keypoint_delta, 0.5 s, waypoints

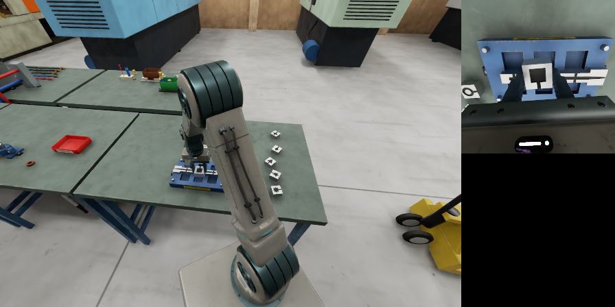R -142 630 507, 0 100 1, -100 0 5, 44. Base. Camera 735, 0 72 70, 100 0 0

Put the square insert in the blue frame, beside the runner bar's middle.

R485518501490500498510499505
